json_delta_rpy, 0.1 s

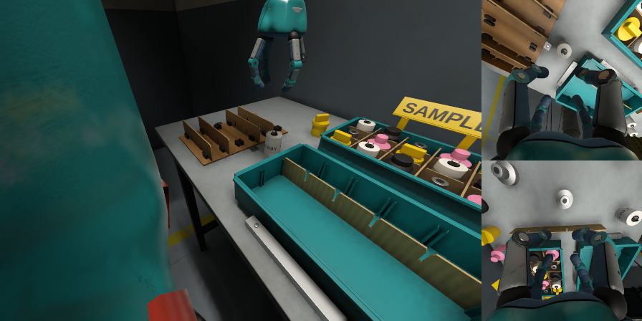R 530 -117 186, -1 -1 -100, -71 71 0, 46, tips 0 -30 123, 30 0 123, 0 29 123, -29 0 123. L 393 360 195, 0 1 -100, 99 -16 0, 56, tips 0 35 123, 34 0 123, 0 -34 123, -34 0 123. Base. Head 57 37. Camera 125 75 282, 43 67 -60, 84 -54 0

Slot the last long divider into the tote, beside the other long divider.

{"right": {"position": {"x": -1.1, "y": -0.4, "z": 0.3}, "grip": 0.37}, "left": {"position": {"x": 0.4, "y": -0.3, "z": -0.1}}, "base": {"forward": 0.0, "left": -0.3, "turn_left": 0.3}}
